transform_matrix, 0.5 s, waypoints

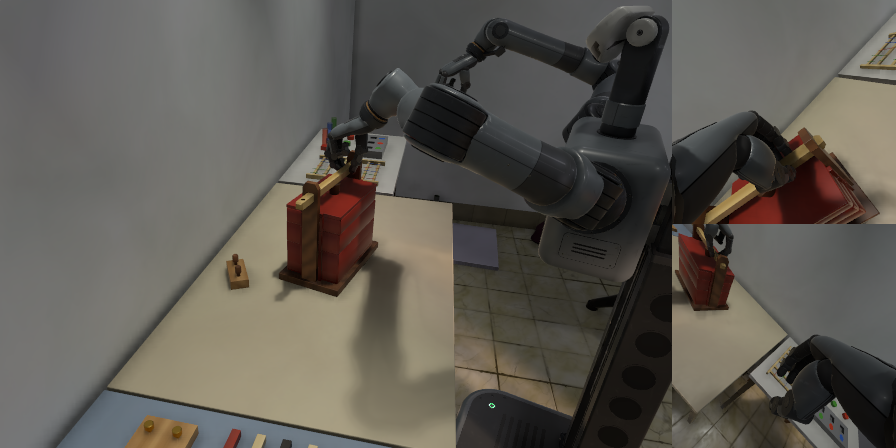R 481 -420 305, -1 0 -100, 88 48 -1, 30, tips 16 23 123, 26 70 124, 6 70 124, -13 40 66. L 577 79 232, 2 0 -100, -100 -4 -2, 11, tips 17 -33 124, 25 -61 124, 6 -61 124, -13 -42 56. Base. Camera 114 1053 636, 40 -79 -46, -89 -46 4
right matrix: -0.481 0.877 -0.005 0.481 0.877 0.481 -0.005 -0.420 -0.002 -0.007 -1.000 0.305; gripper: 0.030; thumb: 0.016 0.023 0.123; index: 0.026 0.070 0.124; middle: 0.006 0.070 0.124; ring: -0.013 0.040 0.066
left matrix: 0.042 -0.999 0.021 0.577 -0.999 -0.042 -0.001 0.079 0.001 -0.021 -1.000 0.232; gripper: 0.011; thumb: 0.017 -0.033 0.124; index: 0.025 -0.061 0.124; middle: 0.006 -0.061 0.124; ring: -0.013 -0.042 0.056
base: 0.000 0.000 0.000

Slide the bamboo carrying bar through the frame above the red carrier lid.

right matrix: -0.481 0.877 -0.005 0.481 0.877 0.481 -0.004 -0.420 -0.001 -0.007 -1.000 0.305; index: 0.025 0.070 0.124; ring: -0.013 0.041 0.066
left matrix: 0.042 -0.999 0.018 0.578 -0.999 -0.042 0.001 0.060 0.000 -0.018 -1.000 0.231; gripper: 0.000; thumb: 0.018 -0.044 0.120; index: 0.024 -0.054 0.122; middle: 0.006 -0.056 0.122
